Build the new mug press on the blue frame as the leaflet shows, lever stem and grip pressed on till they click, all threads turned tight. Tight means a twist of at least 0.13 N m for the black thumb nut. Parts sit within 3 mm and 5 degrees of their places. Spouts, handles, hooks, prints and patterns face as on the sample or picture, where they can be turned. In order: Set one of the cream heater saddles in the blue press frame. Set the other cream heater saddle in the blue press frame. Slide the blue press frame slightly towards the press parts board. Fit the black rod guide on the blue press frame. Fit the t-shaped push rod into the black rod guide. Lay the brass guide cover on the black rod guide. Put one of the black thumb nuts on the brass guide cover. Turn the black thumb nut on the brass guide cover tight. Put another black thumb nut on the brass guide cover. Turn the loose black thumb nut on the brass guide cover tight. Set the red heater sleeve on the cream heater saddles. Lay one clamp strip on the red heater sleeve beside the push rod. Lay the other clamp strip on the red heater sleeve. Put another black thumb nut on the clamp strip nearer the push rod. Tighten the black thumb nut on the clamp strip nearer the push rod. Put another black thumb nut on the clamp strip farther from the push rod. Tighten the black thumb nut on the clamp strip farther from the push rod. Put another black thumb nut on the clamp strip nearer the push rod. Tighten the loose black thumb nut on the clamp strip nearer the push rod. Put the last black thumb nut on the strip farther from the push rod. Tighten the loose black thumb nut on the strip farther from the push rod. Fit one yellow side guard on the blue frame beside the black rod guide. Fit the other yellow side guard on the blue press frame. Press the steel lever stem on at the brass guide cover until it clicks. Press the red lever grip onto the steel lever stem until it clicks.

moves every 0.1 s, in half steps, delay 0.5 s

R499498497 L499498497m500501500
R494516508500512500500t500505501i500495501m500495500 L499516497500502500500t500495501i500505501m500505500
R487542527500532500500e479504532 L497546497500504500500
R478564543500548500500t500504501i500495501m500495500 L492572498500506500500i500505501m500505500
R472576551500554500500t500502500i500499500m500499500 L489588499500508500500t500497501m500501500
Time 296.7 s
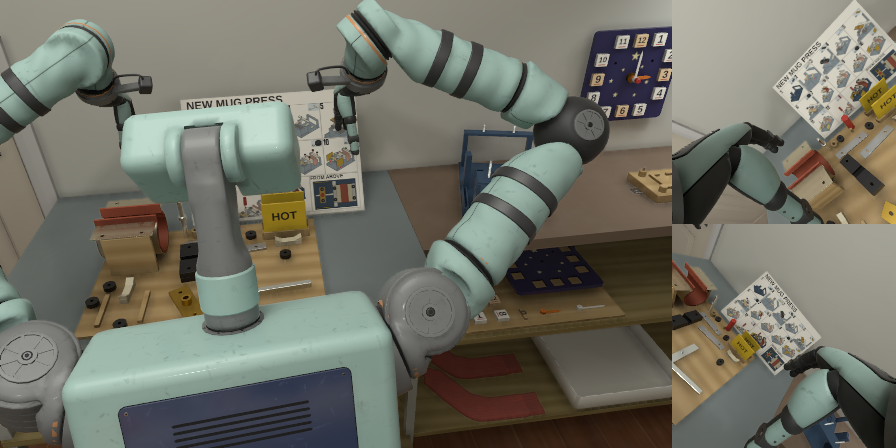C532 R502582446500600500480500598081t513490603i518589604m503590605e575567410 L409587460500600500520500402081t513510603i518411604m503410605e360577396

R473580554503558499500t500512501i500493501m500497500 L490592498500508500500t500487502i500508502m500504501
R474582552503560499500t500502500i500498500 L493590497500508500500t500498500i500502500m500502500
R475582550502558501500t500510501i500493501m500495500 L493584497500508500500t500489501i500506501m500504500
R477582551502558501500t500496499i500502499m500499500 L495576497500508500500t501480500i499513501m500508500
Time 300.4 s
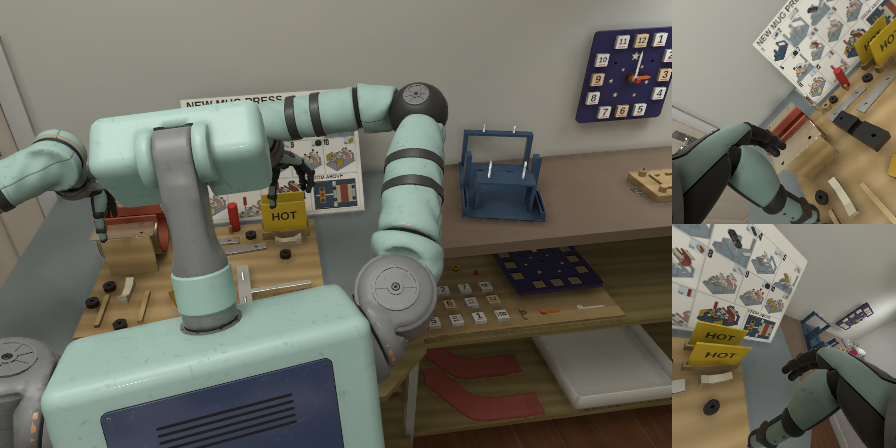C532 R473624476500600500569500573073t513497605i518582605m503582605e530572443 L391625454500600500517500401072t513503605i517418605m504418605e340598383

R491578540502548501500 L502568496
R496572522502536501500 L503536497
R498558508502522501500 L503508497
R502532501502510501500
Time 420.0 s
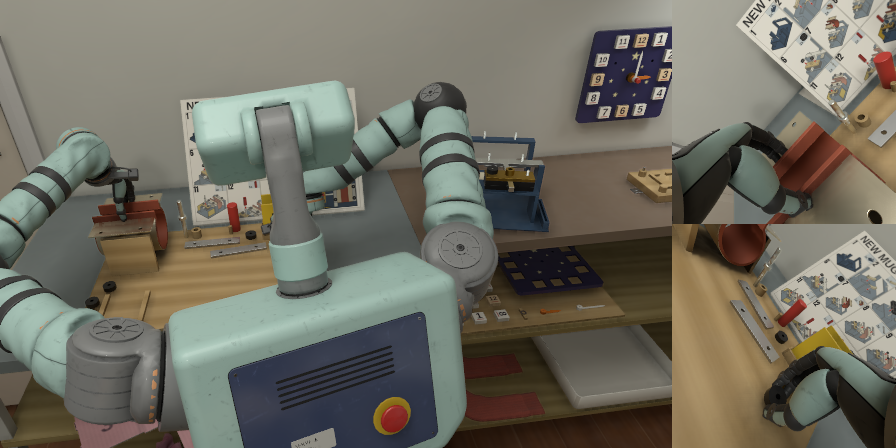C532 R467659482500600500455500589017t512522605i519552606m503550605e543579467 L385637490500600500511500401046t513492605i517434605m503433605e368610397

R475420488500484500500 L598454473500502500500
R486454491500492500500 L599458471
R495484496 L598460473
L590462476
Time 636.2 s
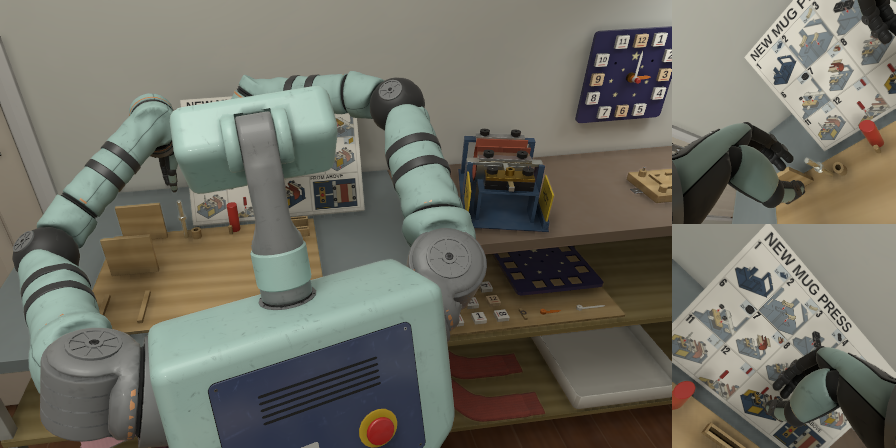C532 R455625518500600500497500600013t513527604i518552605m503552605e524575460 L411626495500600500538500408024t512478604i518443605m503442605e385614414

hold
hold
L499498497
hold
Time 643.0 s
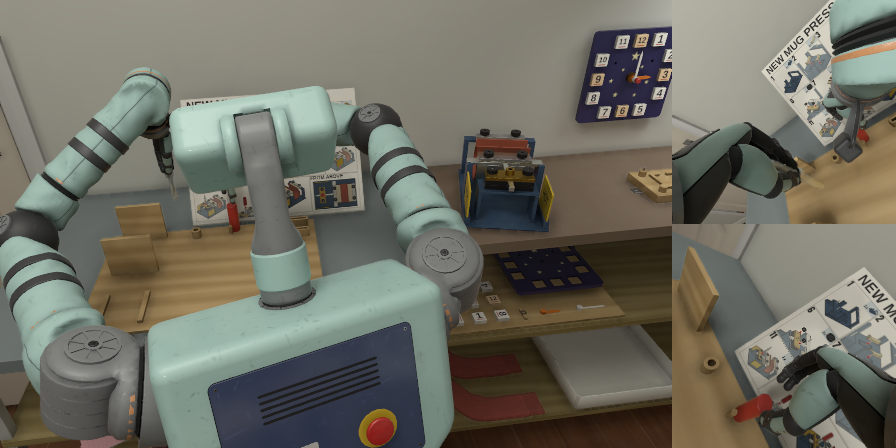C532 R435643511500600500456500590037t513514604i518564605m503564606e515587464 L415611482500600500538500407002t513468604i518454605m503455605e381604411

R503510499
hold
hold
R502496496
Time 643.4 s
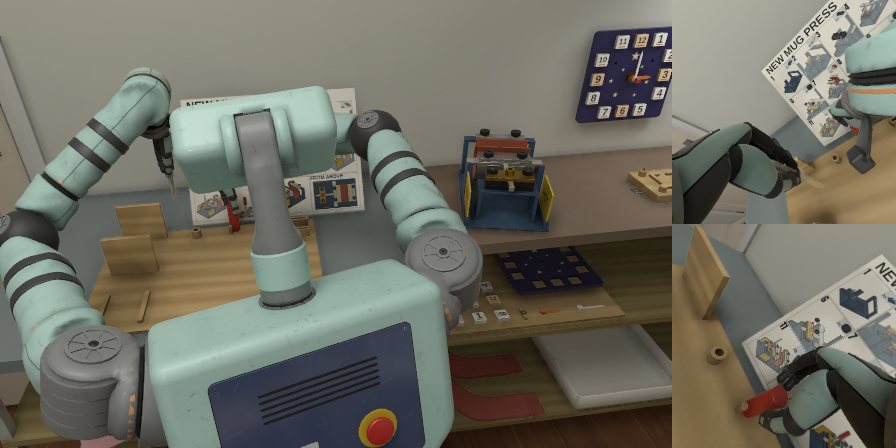C532 R435652511500600501455500589037t513514604i518564605m503564606e515590465 L415611482500600500538500407002t513468604i518454605m503455605e381604411

Rt500503500i500498500m500497500
Rt500506500i500495500m500494500
hold
Rt500505500i500496500m500494500
Rt500504500i500496500m500494500
Rt500504500i500496500m500494500
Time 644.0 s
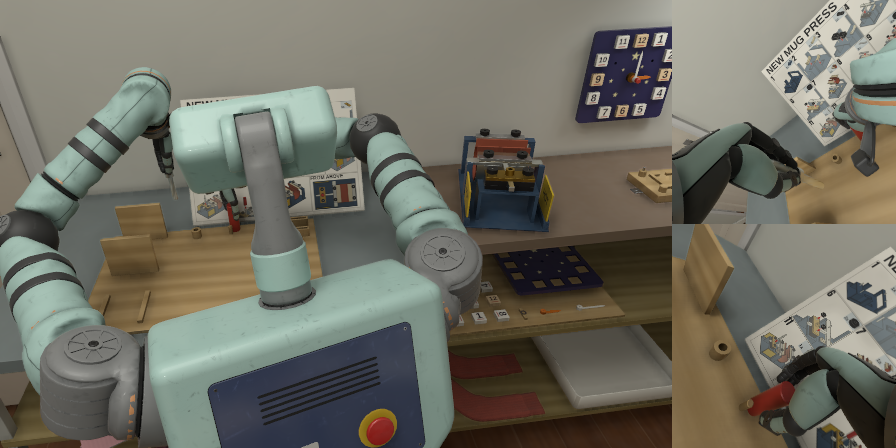C532 R435654511500600501455500589037t513514604i518564605m503564606e515592465 L415611482500600500538500407002t513468604i518454605m503455605e381604411

Rt500504500i500496500m500494500
Rt500504500i500496500m500494500
Rt500499500i500496500m500499499
Ri500497500
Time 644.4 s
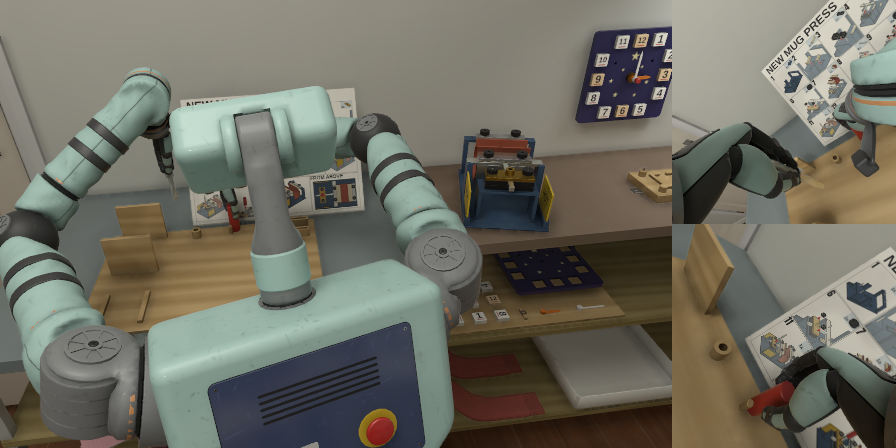C532 R435654511500600501455500589026t513520604i518559605m503558606e515592465 L415611482500600500538500407002t513468604i518454605m503455605e381604411

Rt500506498i500498499m500497498
Rt501513497i500496499m500495499
hold
Rt501511498
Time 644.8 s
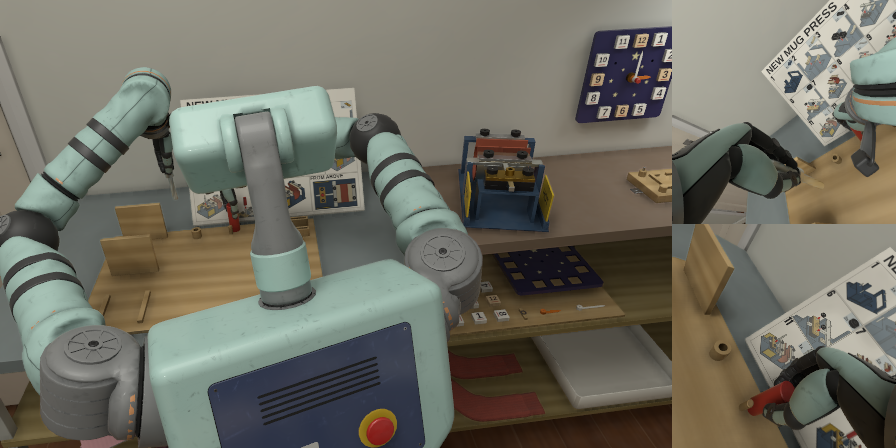C532 R435654511500600501455500589019t513522605i518555605m503553606e515592465 L415611482500600500538500407002t513468604i518454605m503455605e381604411

Rt500509498i499495498m501495498
Ri499494498
hold
R501494498
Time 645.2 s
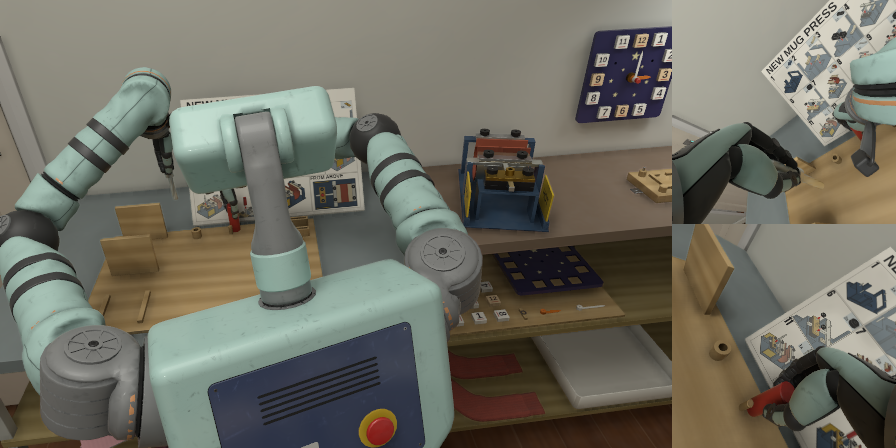C532 R435654511500600501455500589018t513523604i518554605m503552605e515592465 L415611482500600500538500407002t513468604i518454605m503455605e381604411

R501474498 Lt503490497
R503450497
R508426497
R517408497500502500500 L506496496
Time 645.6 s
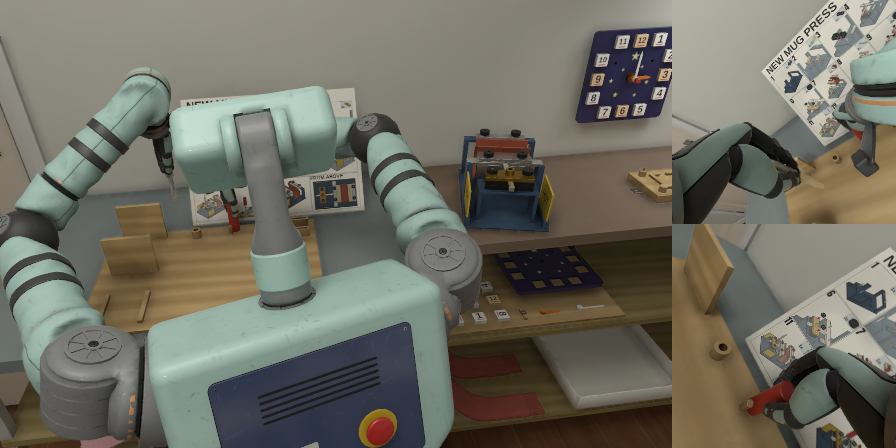C532 R435654511500600501455499589017t513524604i518554605m504552606e515592465 L415611482500600500538500407002t513468604i518454605m503455605e381604411

R534406498500506500500 L527496488
R551414499500508500500 L551496480
R566424500500508500500t500511497m500494497 L562494476499502502500
R574432501500508500500t500512496i500493498 L559494477
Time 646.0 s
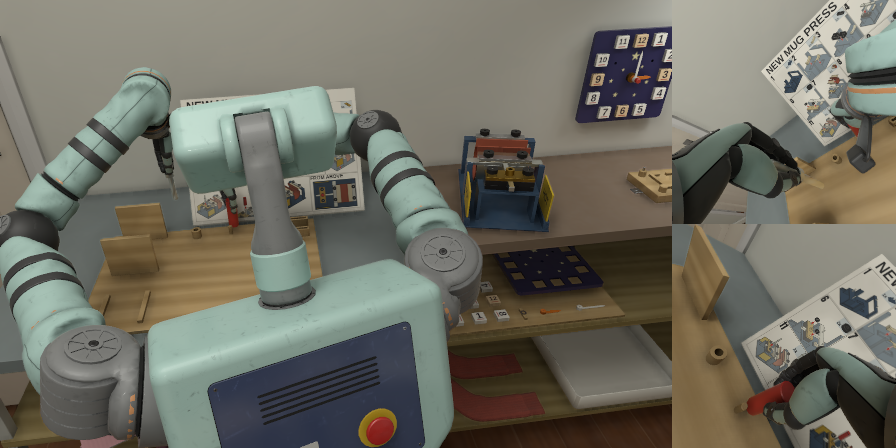C532 R435649511500600501455499589017t513523605i518554605m504552606e516589465 L415611482500600500538500407001t514468604i518454605m503455605e381604411

R568436500498508499500t500514496m500493497 L536496484
R553444500
R527466499
Rt500511497i499494498m500494498
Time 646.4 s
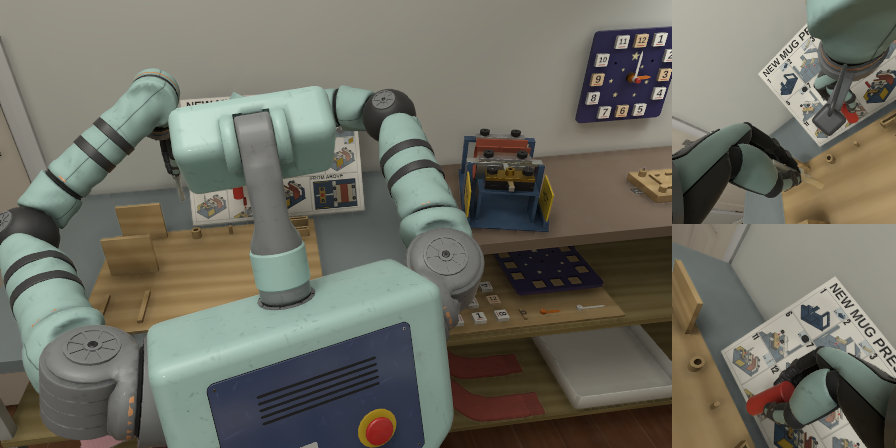C532 R442630511500600501458499591017t513523605i518554605m504552606e522579462 L420611480500600500538500407001t514468604i518454605m503456605e382602412

R501496498t500509498i499495499m500495498
hold
hold
hold
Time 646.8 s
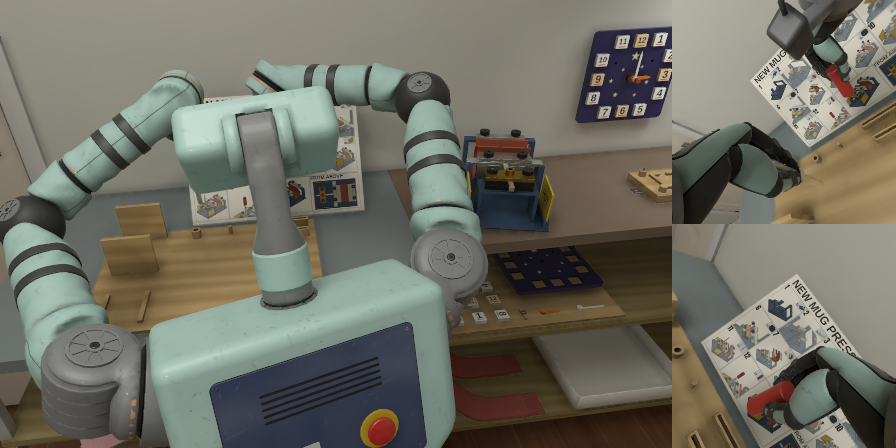C532 R457616511500600500463500593017t513524604i518554605m503551605e535572459 L428611476499600500537500407001t514468604i518454605m503456605e384599412

L502494496
R499496497 Lt501490496i499509496
hold
R500496496 L500496496
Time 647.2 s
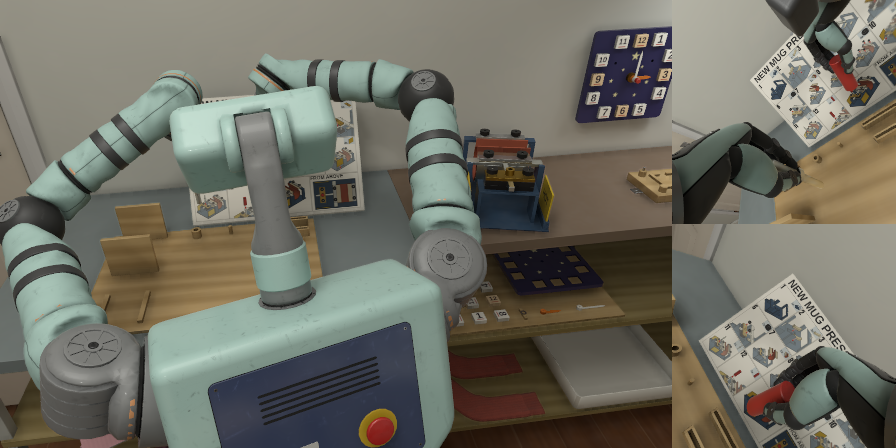C532 R457615511500600500463500593017t513523604i517554605m503551605e535571459 L428611477500600500537500407001t514468604i518454605m503456605e384599412

hold
hold
B500497498
B499488491
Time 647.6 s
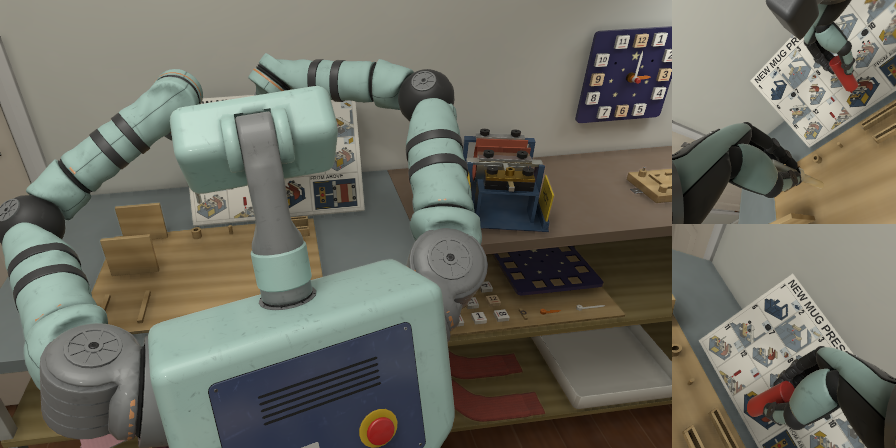C532 R457615511500600500463500593017t513523604i517554605m503551605e535571459 L428610476500600500537500407001t514468604i518454605m503456605e384599412

B498475482
B496462473
B495452466
B494445461
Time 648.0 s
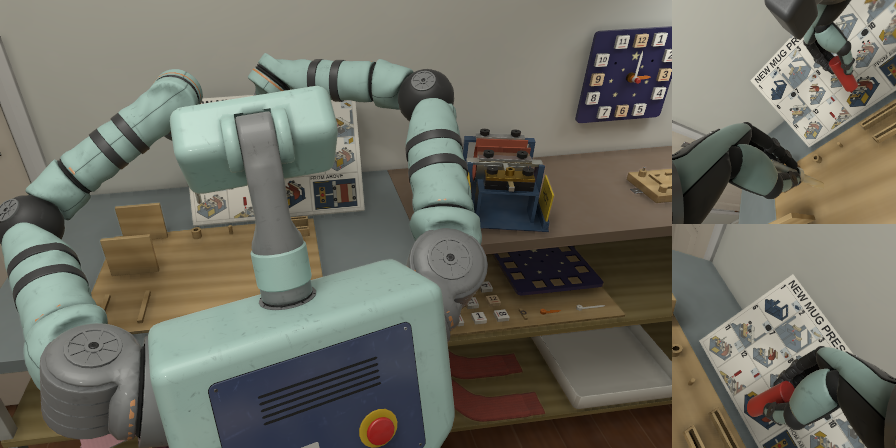C532 R457615511500600500463500593017t513523604i517554605m503551605e535571459 L428610476500600500537500407001t513469604i518454605m503456605e384599412

B494440458
B493440457
B493442458
B494447462
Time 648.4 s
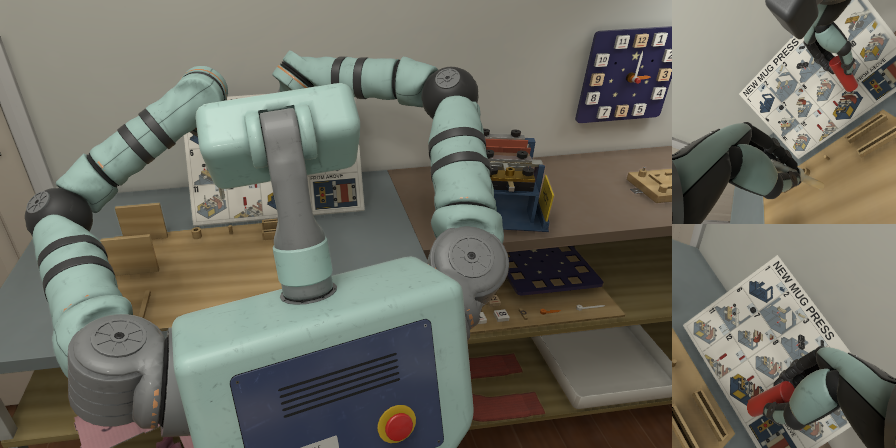C532 R474615515501600500468500595017t513523604i517554605m503551605e552571459 L443610482500600500532500405001t513469604i518454605m503456605e398598421

B496456468
B497467475
B498478484
B500490493
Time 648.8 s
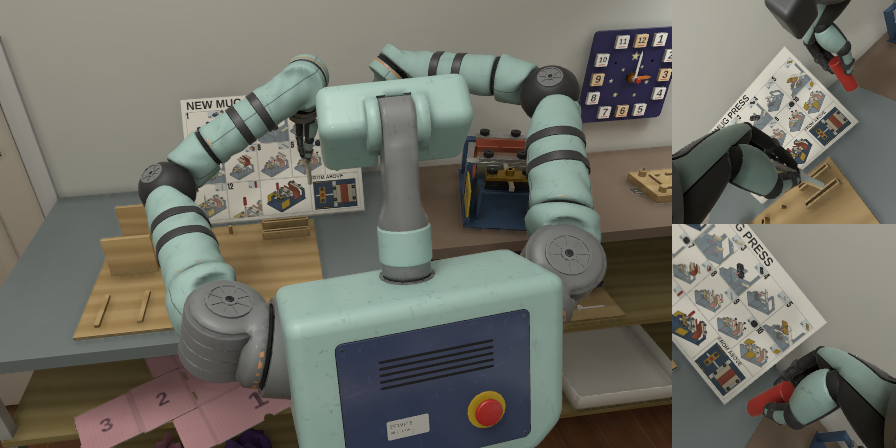C532 R523615523500600500480500598017t513523604i517554605m503551605e590571458 L488610494499600500520500402001t513469604i518454605m503456605e433598438

B504491494
B510481486
B517467477
B521457470
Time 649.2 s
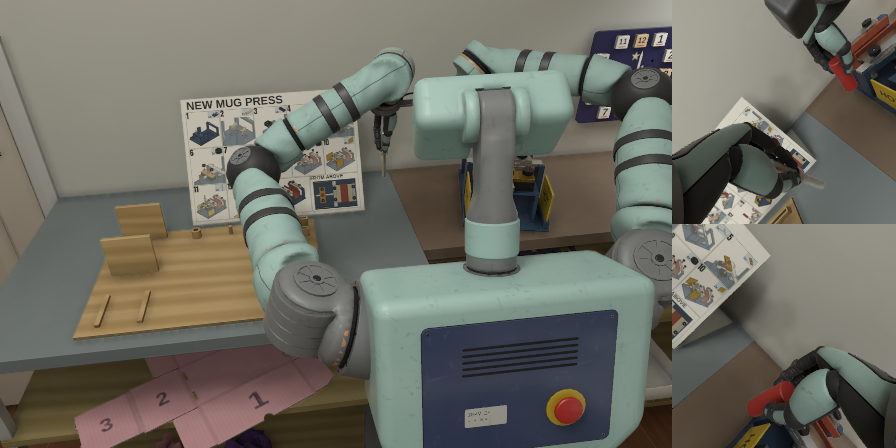C532 R561615524500600500490500599017t513523604i517554605m503551605e620571453 L524610499499600500510500400001t513469604i518454605m503456605e462599449

B523452467
Rt499509498 B522453468
B519461473
B514473481
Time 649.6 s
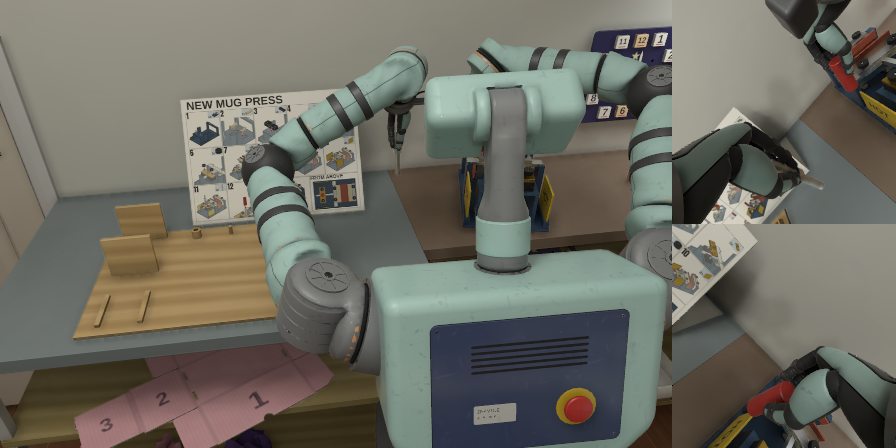C532 R569614525501600500493500600017t513523604i517554605m503551605e630571453 L530610501501600500507500400001t513469604i518454605m503456605e472599455

B507486490
hold
hold
hold
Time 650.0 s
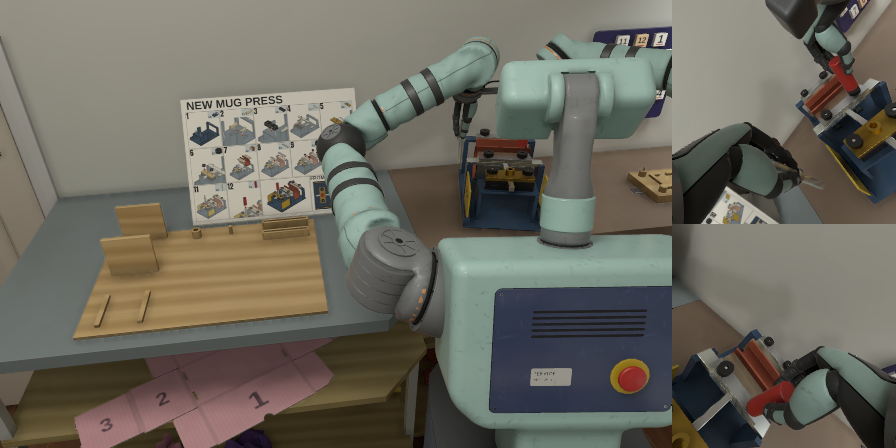C532 R609616535500600500503500600017t513523605i517554605m503551605e659571456 L569611515499600500497500400001t513469604i518454605m503456605e502599473

hold
hold
hold
hold
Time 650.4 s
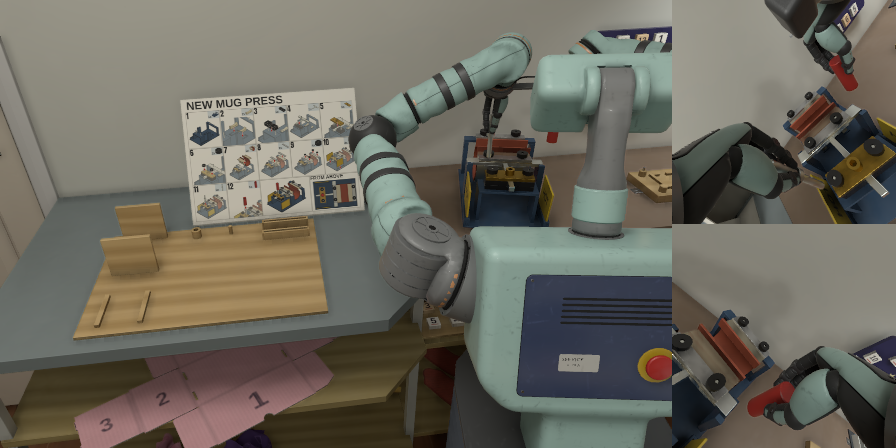C532 R622615537500600500506500600017t512523605i517554605m503551605e669571456 L581610518499600500493500400001t513469604i518454605m503456605e513598479

hold
hold
R520498496 L523500497502500501500
R539498496 L547502498504500502500
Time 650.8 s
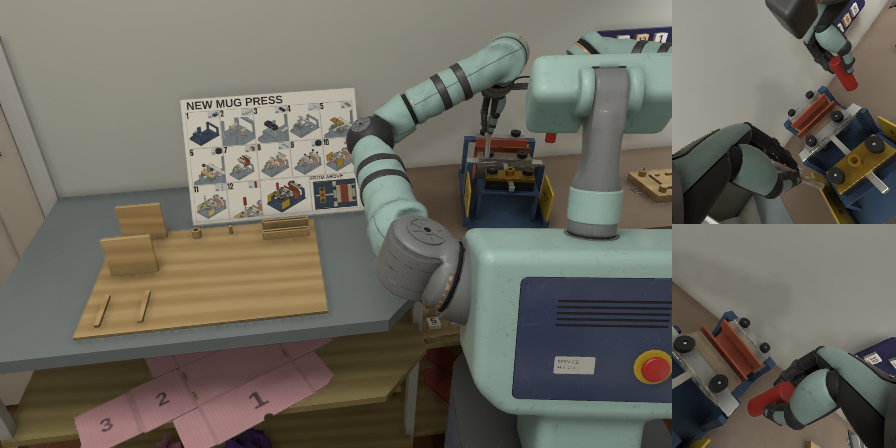C532 R622615537500600500507500600017t512523605i517554605m503551605e669571456 L580610518499600500493500400001t513469604i518454605m503456605e513599479

R548498496 L563506496507500503500
R544498496 L566510495507500503500
R526498496500502500500 L546520497505500503500
L517526497e519532507
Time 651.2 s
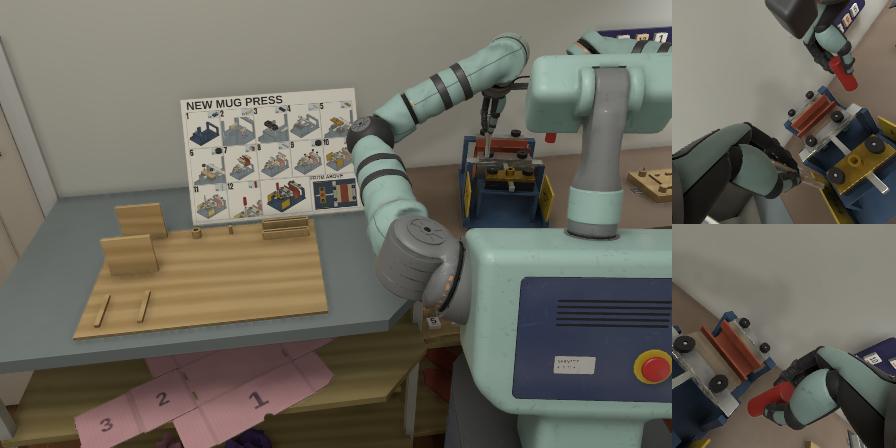C532 R621615536500600500506500600017t512523605i517554605m503551605e669571456 L580610518500600500493500400001t513469604i518454605m503456605e513599479

R497496497 L502518496503502499500e505528504
Le501514503
hold
hold
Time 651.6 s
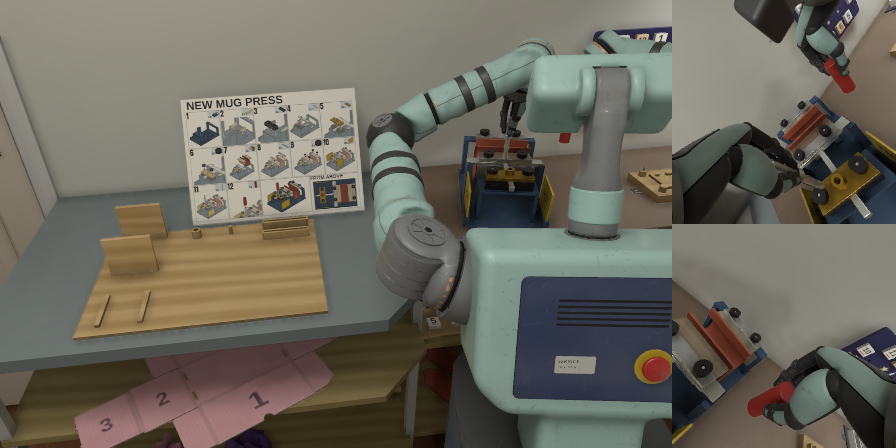C532 R631615536500600500506500600017t512523605i517554605m503551605e676572453 L593612518497600504493504400001t513469604i518454605m503456605e524598480

L497498497
L498500495502498501500
L498502495
L497502497500500500500
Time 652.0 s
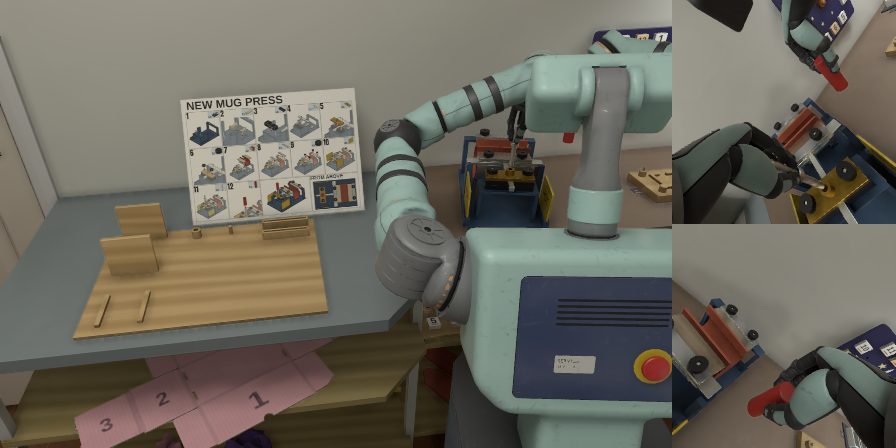C532 R631615536500600500507500600017t512523605i517554605m503551605e676572453 L595617518497600506493506400001t513469604i518454605m503456605e526601481

L499502497
L499500497
L499500497
L497500497
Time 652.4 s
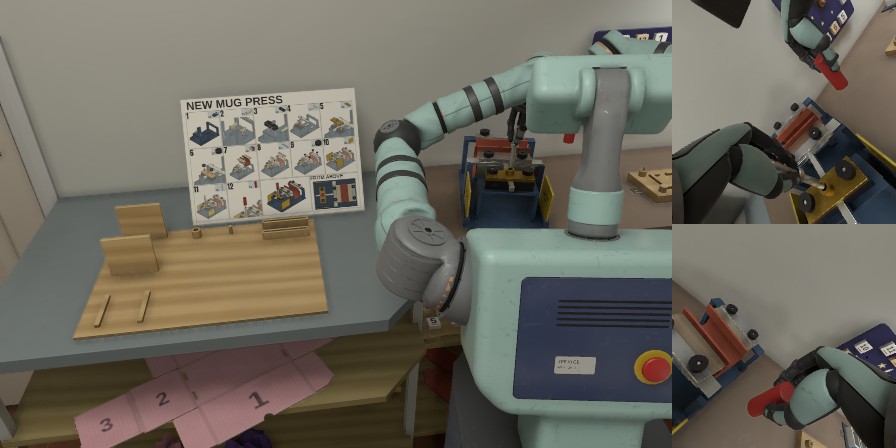C532 R632615536500600500507500600017t512523605i517554605m503551605e676572453 L595617518496600506493506400001t513469604i518454605m503456605e526601481

hold
hold
L499496497
hold
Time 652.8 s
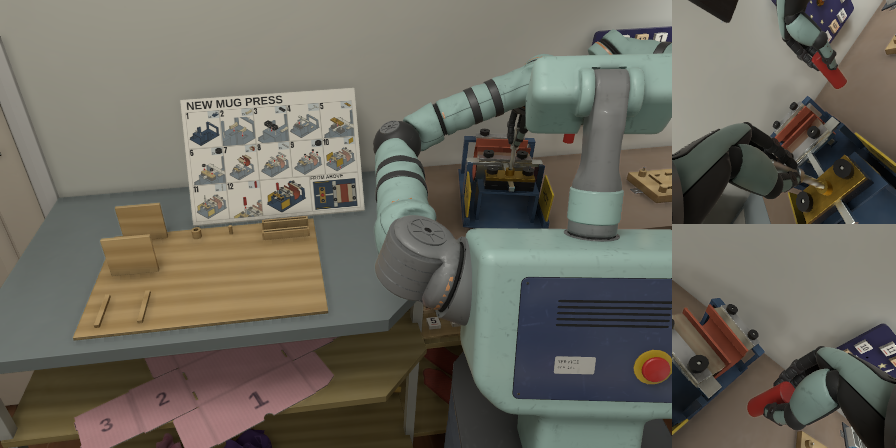C532 R632615536500600500507500600017t512523605i517554605m503551605e676572453 L595618517496600506493506400001t513469604i518454605m503456605e526602481

hold
hold
L499506497t503487495i498510497m501503499
L497514497t504479490i498514493m501506497
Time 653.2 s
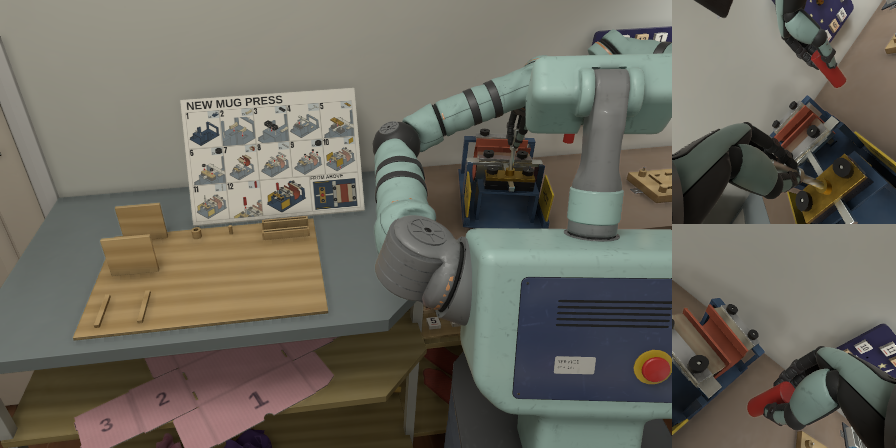C532 R632615536500600500507500600017t512523605i517554605m503551605e676572453 L595619517496600506493506400001t513469604i518454605m503456605e525602481

L497514497t504478490i498516493
L499512497t503478490i500517492m500507497
L500512496m500506497
L499516497t501479490i498518491m500505498
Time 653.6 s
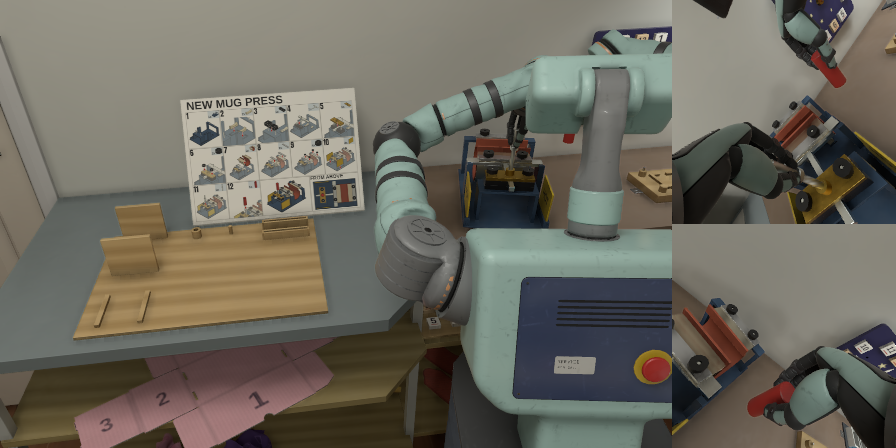C532 R632615536500600500507500600017t512523605i517554605m503551605e676572453 L595619517496600506493506400001t513469604i518454605m503456605e526602481

Rt501510498m501494498 L498522499i500517492
L498528499m501504497
L498528499
hold
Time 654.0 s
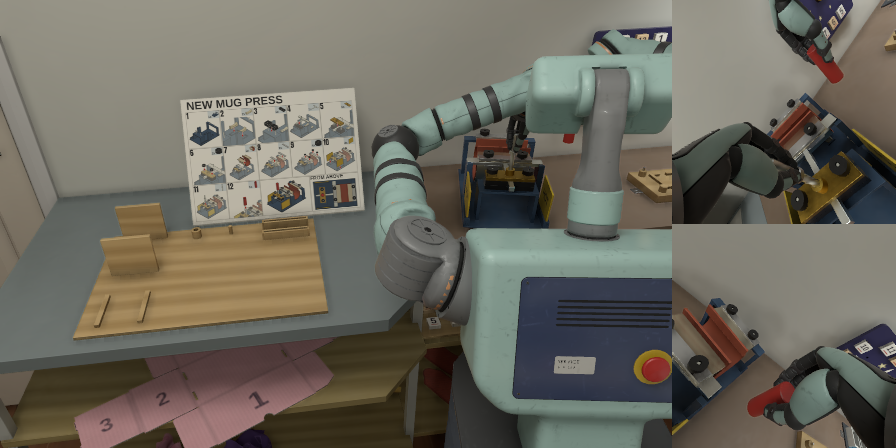C532 R632615536500600500507500600017t512523605i517554605m503551605e676572453 L595622518497600507493506400000t515467603i519454605m504457604e525604481

hold
hold
L502516501
L503506499
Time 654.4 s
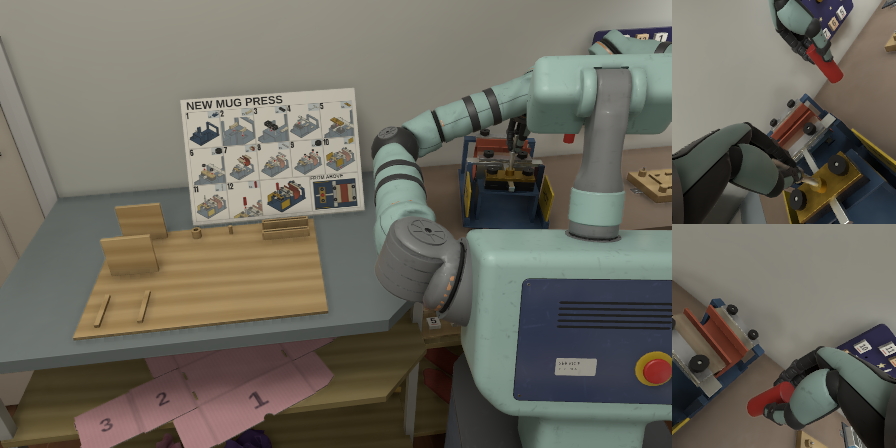C532 R632615535500600500507500600017t513523605i517554605m503551605e676573453 L595622517497600508493508401000t518466603i518453605m504459603e525605481

L501498498
L501492498
L502490496
R500494496
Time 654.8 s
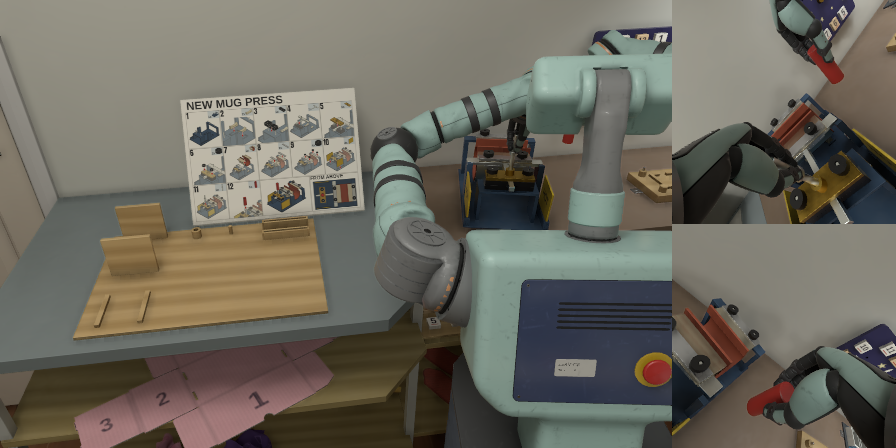C532 R631615535500600500507500600017t513523605i517554605m503551606e676573453 L595622517497600508494508400000t518466603i519453605m505460602e525605481

hold
L502492496
Lt499485494i497513495m500502499
Lt499495499i499504499m500501500
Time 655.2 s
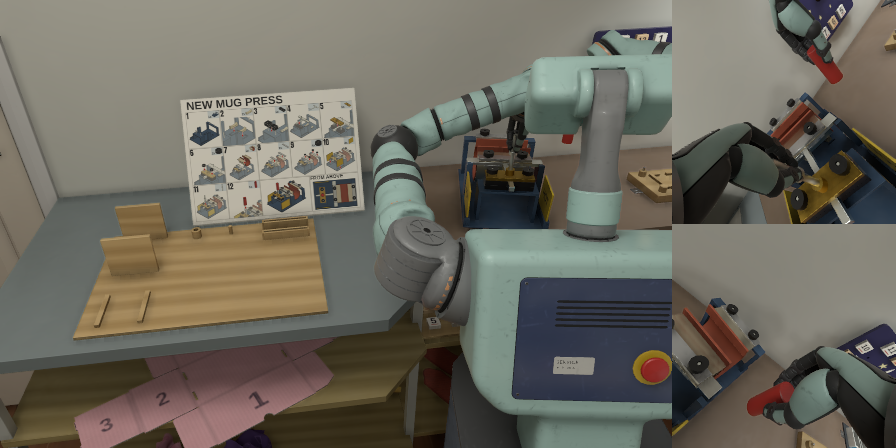C532 R631616536500600500507500600017t513523605i517554605m503551606e676573453 L595622518497600506493506400000t517466603i519454605m504460602e525604481

Lt500501500i500499500m500499500
Lt500501500
Lt500501499i501499499m500498499
Lt500502499i500498499m500497499
Lt499506500i500494500m501491501
Lt497508501i499493500m500486502
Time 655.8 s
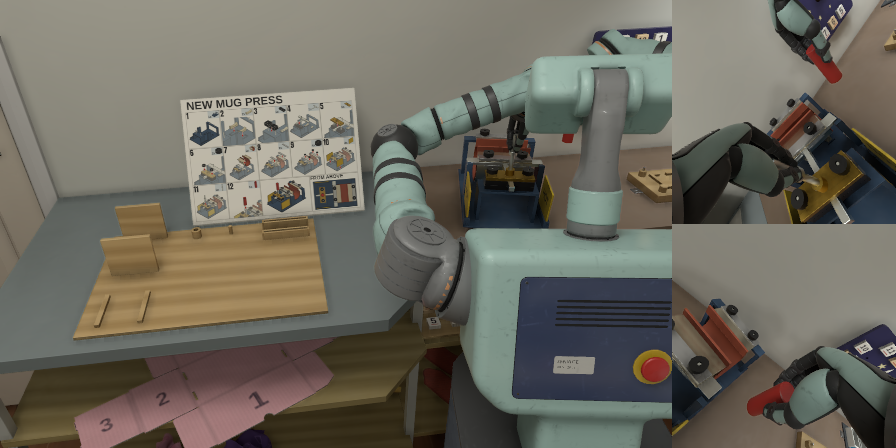C532 R631615536500600500507500600017t513523605i517554605m503551606e676572453 L595622517497600506493506400000t517467604i519453606m504460603e525604481

Lt497506501i499495500m500484503
Lt497503501m499487502
L499498497t498501500i499500500m499497501
Lm499502500
